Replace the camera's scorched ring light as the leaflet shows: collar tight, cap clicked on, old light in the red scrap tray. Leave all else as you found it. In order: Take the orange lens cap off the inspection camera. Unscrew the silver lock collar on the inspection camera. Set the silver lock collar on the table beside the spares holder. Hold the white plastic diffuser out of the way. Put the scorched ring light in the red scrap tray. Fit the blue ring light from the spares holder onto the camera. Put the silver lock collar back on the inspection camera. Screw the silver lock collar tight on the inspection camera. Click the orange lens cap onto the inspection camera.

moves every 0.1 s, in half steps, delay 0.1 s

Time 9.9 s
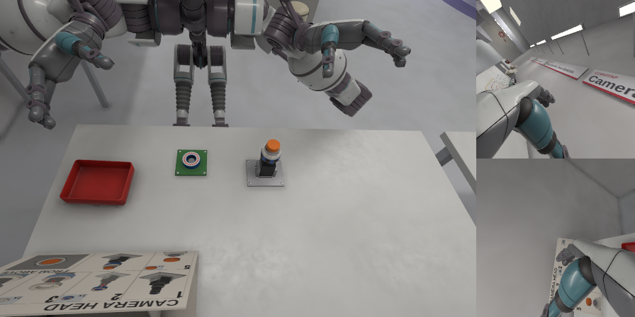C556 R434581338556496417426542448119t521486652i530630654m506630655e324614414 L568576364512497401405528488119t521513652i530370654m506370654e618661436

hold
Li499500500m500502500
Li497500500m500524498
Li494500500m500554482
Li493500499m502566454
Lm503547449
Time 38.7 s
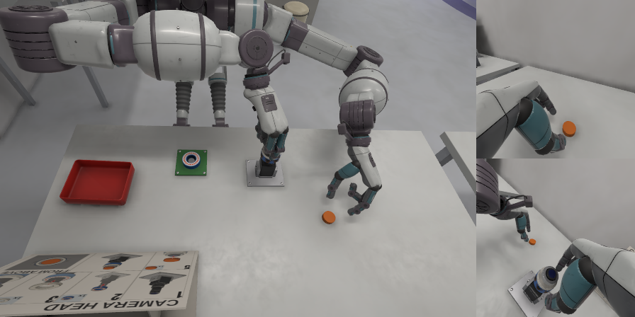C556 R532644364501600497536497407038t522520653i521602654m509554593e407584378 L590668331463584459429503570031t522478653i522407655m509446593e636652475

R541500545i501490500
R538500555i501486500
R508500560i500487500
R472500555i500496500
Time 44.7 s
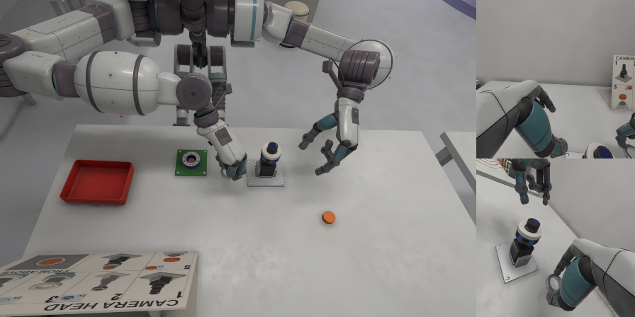C556 R504668351502600498562497421022t521529653i522586655m509556578e371608380 L558638353449584481470504595044t521486653i522398655m508446593e638643475

R494560500 L452488557502524502500
R498538500 L469496541502516502500
R500524500 L481498525502510502500
R500512500e500500500 L490500512500506502500
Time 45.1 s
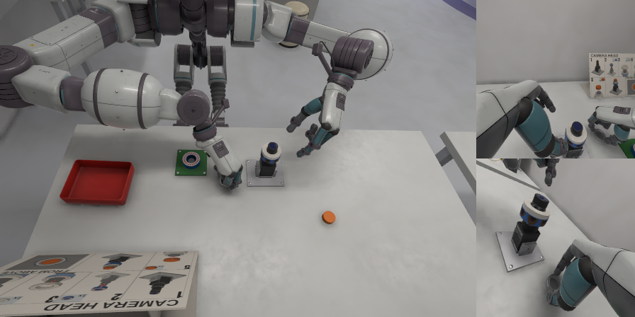C556 R503677351502600498561497421022t521529653i522586655m509556578e370613380 L551636362447584487481503598044t521486653i522398655m508446593e639640479

R500504500
hold
L502502500
hold
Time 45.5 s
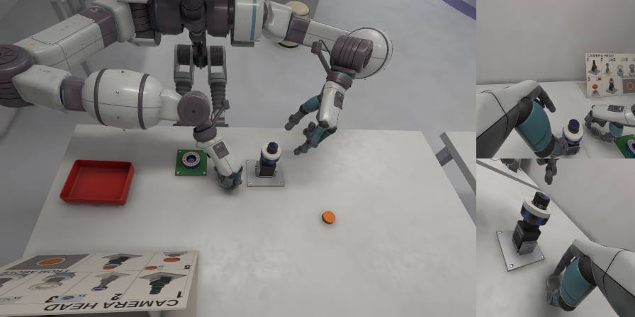C556 R503677351502600498561497421022t521529653i522586655m509556578e371613380 L550637363446584488483503599044t521486653i522398655m508446593e639639480

L500500500
hold
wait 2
R500502500t501507499i501493499 L492504498
R500500500t499500500i500499500 L482510495
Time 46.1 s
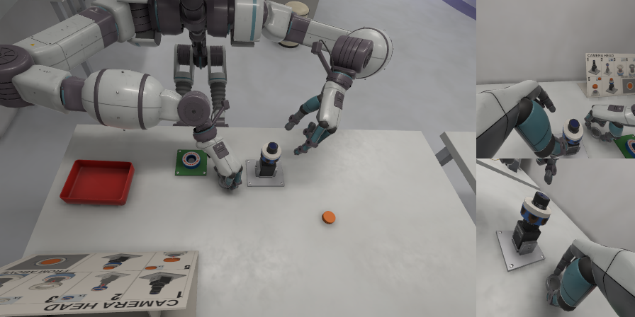C556 R503677351502600498561497421022t521529653i522586655m509556578e371613380 L549637363446584488483503599044t521486653i522398655m508446593e639639480

Rt500499500i500501500 L466522493
Rt500499500 L452530493
Rt500499500 L448536492
Ri500501500 L454536493
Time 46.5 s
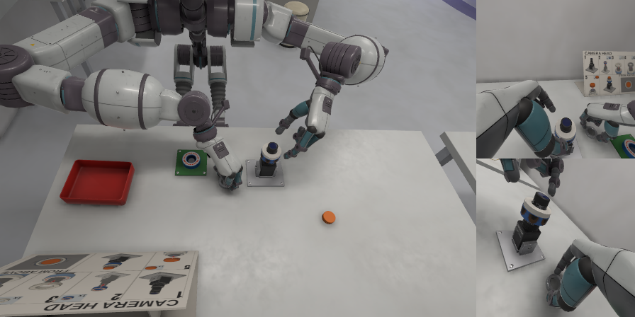C556 R503677351502600498561497421024t521527653i522588655m509556578e371613380 L541642362446584488483503599044t521486653i522398655m508446593e637647472

R500500500t500494500i499505500m500500501 L472532495
R500498500t500490500i499509499m500499506 L488526498
R500492500t501485500i499511500m500498509 L498514500
R500486500t501486500i500510500m500498509
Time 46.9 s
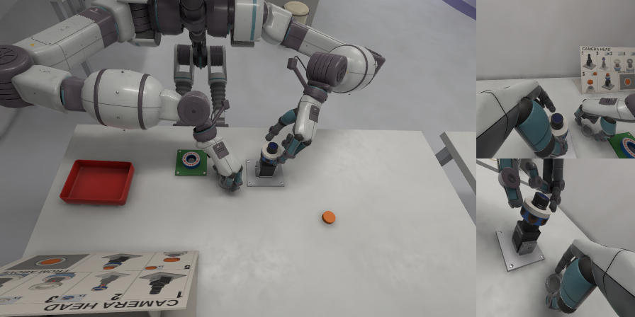C556 R503677351502600498561497421037t521518653i521597655m509554584e370612380 L537648361446584488483503599044t521486653i522398655m508446593e636650470

R500474500t500494500m500500507
R500468500t500499500m500501505
R500470500t500502500m500501504
R500478500
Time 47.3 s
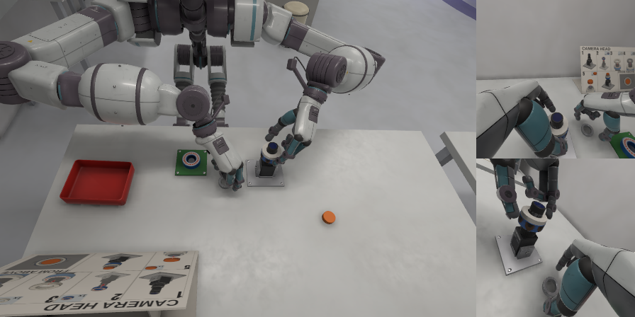C556 R503672351502600498561497421046t521512653i521603655m509554591e370610380 L537648361446584488483503599044t521486653i522398655m508446593e636650470

hold
hold
hold
hold
R498490500500506494500 Lt500496500i500501500
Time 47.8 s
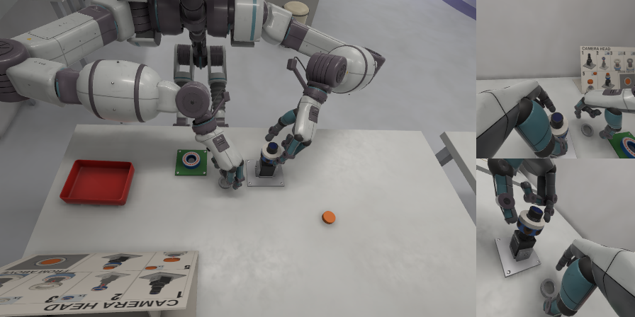C556 R503670351502600498561497421046t521513653i521603655m509554593e370609380 L537648361446584488483503599044t521486653i522398655m508446593e636650470

R496478500502514488500 Lt500493500i500504500
R490466498507522482500 Li500505500
R488458498507526478500 Lt500495500i500505500
R488454498507528474500e468500515 Lt500497500i500505500
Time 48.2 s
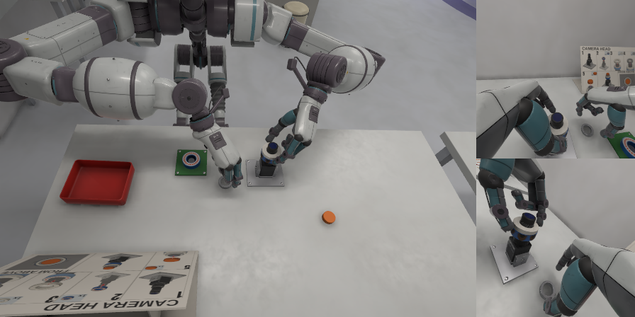C556 R503666351509600499554494416046t521513653i521603655m509554593e368609381 L537648361446584488483503599037t521481653i522402655m508446593e636650470

R490454500507528474500 Lt500497500i500505500
R490452498509528474500 Lt500497500i500506500
R488454498509530474500 Li500504500
R488454500507530474500 Lt501491499i501509499m500500497
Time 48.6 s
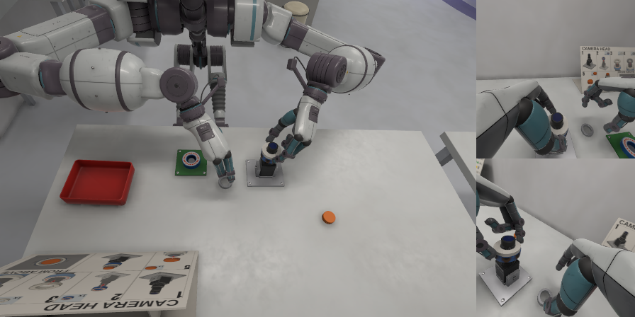C556 R501655350529596501531491405046t521513653i521603655m509554593e360610385 L537648361446583488483503599032t521478653i522406655m508446593e636650471

R488454500507530474500 Lt501485497i502515497m500501496
R492454502507528474500 Lt501484497i502516497
R494456502507528476500 L500498500t501482497i502518497m500500496
R504458508509528476500 L500488500m500500496
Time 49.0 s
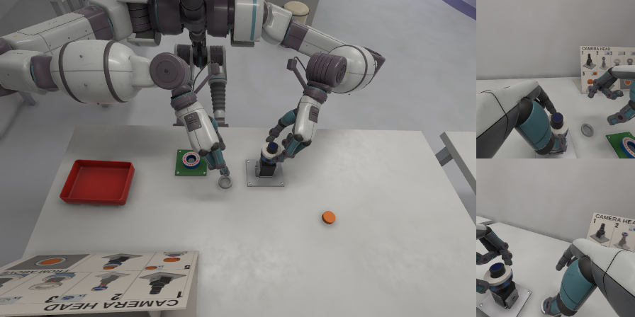C556 R500645350546588497509492401046t521513653i521603655m509554593e357612387 L537648361446584488483503599030t521477653i522407655m509447589e636650470

R520460517509528476500e518492491 L500474500m500500496
R547474529505520482500e545488477 L502458500m500500496
R571486538502512490500e569486466 L508446500
R583500545 L536454497m500500496
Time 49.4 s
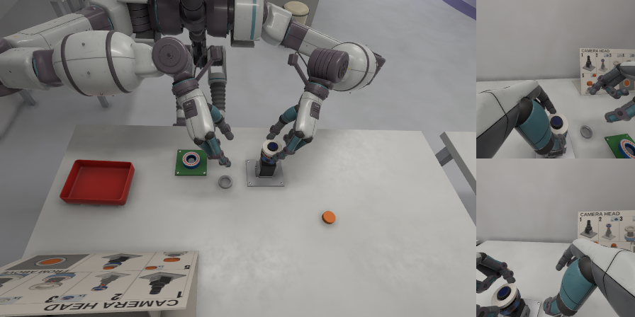C556 R506637354558581492491497400046t521513653i521603655m509554593e365610383 L537641361446584488483503599030t521477653i522407655m509446584e635649467

R579504540 L566470496
R559506532 L582488496m500499497
R537502521 L580498496
R516500508 L560502496
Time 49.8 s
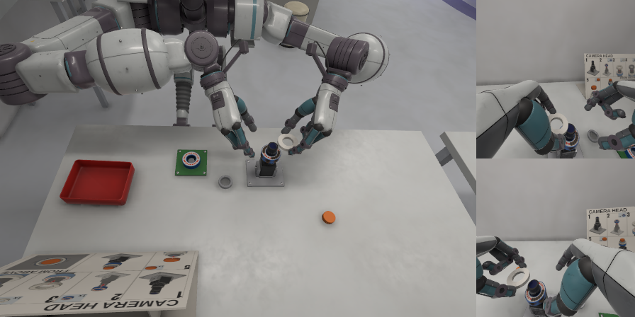C556 R520638362558581492490497401046t521513653i521603655m509554593e378609377 L550636360446584488483503599030t521477653i522407655m509446580e639642477

L538502497m500499499
R500500498 L518502499
hold
hold
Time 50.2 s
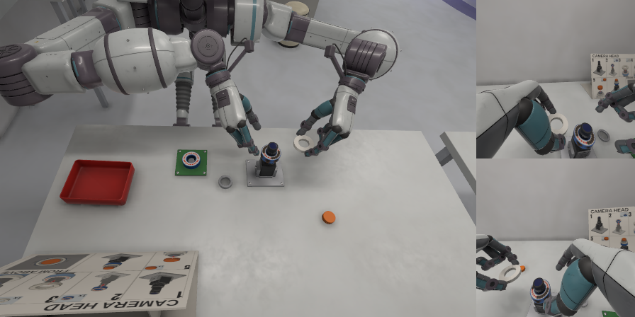C556 R521638362559581492490497401046t521513653i521603655m509554593e379609377 L557636360446584488483503599031t521477653i522407655m509444579e640638482

hold
hold
R508506500
R518514501
R534526499
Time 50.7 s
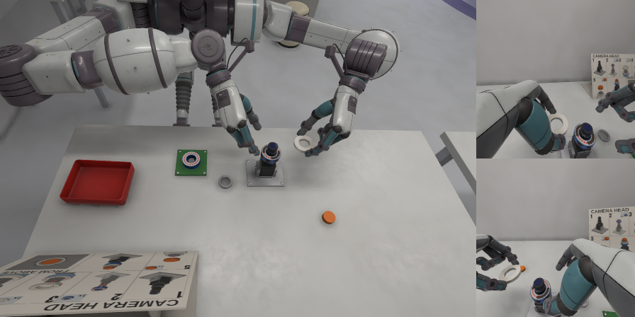C556 R522639362559581492490497401046t521513653i521603655m509554593e381609376 L557636360446584488483503599031t521477653i522407655m509444579e640638482

R544536495
R548544495
R542544495e538520487
R526536499e526516493 Le500498500
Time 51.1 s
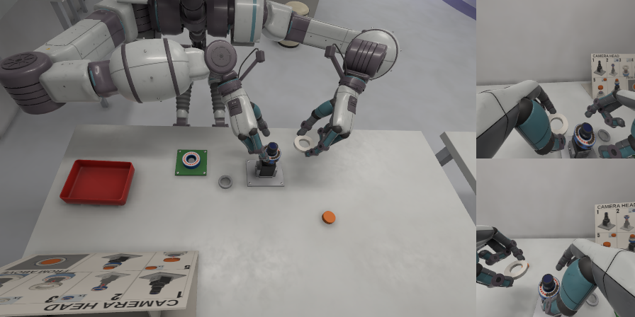C556 R531646361558581492490498400046t521513653i521603655m509554593e390613373 L557637360446584488483503599031t521477653i522407655m509444579e640638482

R510526500e508514496
R502512500e504506500
L500500500
R500500500
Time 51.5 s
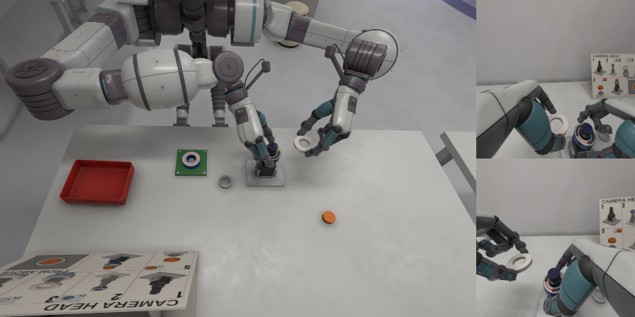C556 R534651361559581492490497401046t521513653i521603655m509554593e391615373 L557636360446584488483503599031t521477653i522407655m509444579e640637483

hold
hold
hold
Rt500504500i500497500
Rt500505500i500496500
